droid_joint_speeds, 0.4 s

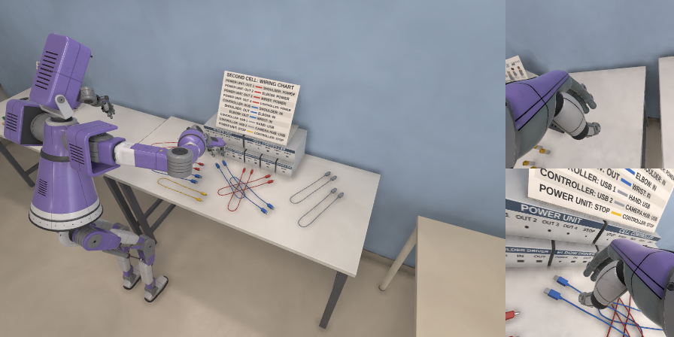R joints 91 79 -88 111 41 -59 85, 491 -399 133, 8 8 -99, 83 -56 2, 29, tips 15 25 124, 24 69 125, 6 69 125, -10 40 66. L joints 75 71 -58 126 41 -89 91, 468 310 196, 8 -7 -99, -78 -62 -2, 25, tips 15 -27 124, 24 -67 125, 7 -67 125, -10 -41 66. Torso joints 467. Base. Camera -433 -1102 1113, 64 34 -69, 45 -89 -3

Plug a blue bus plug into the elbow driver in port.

[-0.26, -0.35, -0.03, -0.56, -0.23, 0.08, 0.41, 0.70, 0.000, 0.000, 0.000, 0.000, 0.000, 0.000, 0.000, 0.000, 0.000, 0.000, 0.000, 0.000, 0.00, 0.01, 0.00, 0.01, 0.00, 0.00, 0.01, 0.74, 0.000, 0.000, 0.000, 0.000, 0.000, 0.000, 0.000, 0.000, 0.000, 0.000, 0.000, 0.000, 0.000, 0.000, 0.000, 0.000]
